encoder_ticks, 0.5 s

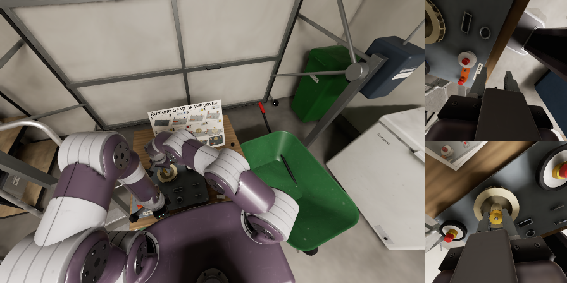R joints -40 66 22 52 0 40 62, 451 137 80, 0 0 -100, -38 -92 0, 28. L joints -14 -2 71 115 0 -5 -62, 226 149 136, 0 0 -100, -97 -25 0, 40. Torso joints 887. Base. Camera 12 -15 893, 56 -15 -82, -25 -97 0
1596,2795,2301,2636,2051,2507,2754,28,1887,2029,2855,3361,2050,1993,1347,40,887,0,0,2048

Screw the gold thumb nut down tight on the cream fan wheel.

1595,2796,2299,2636,2042,2509,3351,0,1886,2030,2855,3360,2051,1993,1347,40,887,0,0,2048
